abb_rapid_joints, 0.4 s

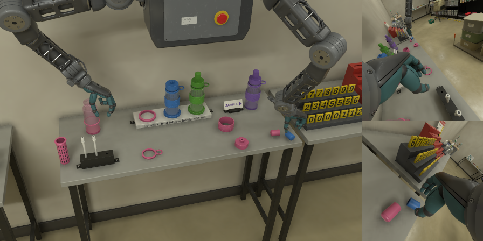R joints -52 36 -11 89 -32 -49 136, 40 -501 65, -1 -2 -100, 24 -97 1, 52, tips 15 13 124, 24 80 125, 6 81 125, -10 40 66. L joints -6 87 -59 114 -67 38 83, 115 342 233, -26 2 -96, 8 100 0, 30, tips 15 -24 124, 24 -70 126, 6 -69 126, -10 -40 66. Torso joints 738. Base. Camera -1210 346 1213, 76 -19 -62, -23 -97 1
T_ROB_R: MoveAbsJ [-52.2,35.9,-11.4,88.8,-32.0,-48.9,135.7], vmax, fine, tool0;
T_ROB_R: g_MoveTo 52.1;
T_ROB_R: Set_thumb [15.1,13.3,124.4];
T_ROB_R: Set_index [23.8,80.0,125.5];
T_ROB_R: Set_middle [6.5,80.7,125.3];
T_ROB_R: Set_ring [-9.8,40.4,66.5];
T_ROB_L: MoveAbsJ [-6.4,86.7,-59.3,113.7,-66.9,38.1,82.9], vmax, fine, tool0;
T_ROB_L: g_MoveTo 30.4;
T_ROB_L: Set_thumb [15.2,-23.9,124.3];
T_ROB_L: Set_index [24.0,-69.5,125.9];
T_ROB_L: Set_middle [6.3,-69.2,125.5];
T_ROB_L: Set_ring [-10.2,-40.4,66.1];
Set_torso [737.8];
Set_base [0.0,0.0,0.0];

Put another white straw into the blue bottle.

T_ROB_R: MoveAbsJ [-52.0,35.7,-11.5,88.6,-32.0,-49.1,135.6], vmax, fine, tool0;
T_ROB_R: g_MoveTo 51.7;
T_ROB_R: Set_thumb [15.1,13.2,124.4];
T_ROB_R: Set_index [23.8,79.9,125.4];
T_ROB_R: Set_middle [6.5,80.9,125.3];
T_ROB_R: Set_ring [-9.8,40.4,66.6];
T_ROB_L: MoveAbsJ [-9.8,88.4,-61.7,112.3,-67.5,34.9,62.0], vmax, fine, tool0;
T_ROB_L: g_MoveTo 30.6;
T_ROB_L: Set_thumb [15.2,-23.8,124.4];
T_ROB_L: Set_middle [6.3,-69.1,125.6];
T_ROB_L: Set_ring [-10.2,-40.4,65.6];
